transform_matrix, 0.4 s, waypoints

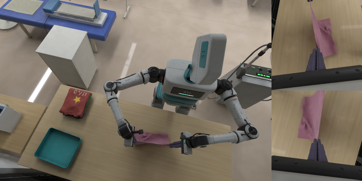R 482 -283 965, 2 25 -97, 100 9 5, 2. L 461 -24 962, 8 -46 -88, -100 -8 -4, 2. Base. Camera 664 -266 2100, -45 -7 -89, -20 98 2
right matrix: -0.097 0.995 0.024 0.482 0.965 0.088 0.249 -0.283 0.245 0.047 -0.968 0.965; gripper: 0.002
left matrix: 0.054 -0.995 0.079 0.461 -0.882 -0.084 -0.463 -0.024 0.468 -0.045 -0.883 0.962; gripper: 0.002
base: 0.000 0.000 0.000

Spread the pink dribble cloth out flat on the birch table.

right matrix: -0.110 0.991 0.075 0.531 0.965 0.088 0.248 -0.279 0.239 0.100 -0.966 0.927; gripper: 0.000
left matrix: 0.036 -0.991 0.128 0.509 -0.882 -0.092 -0.462 -0.020 0.470 -0.096 -0.878 0.924; gripper: 0.000
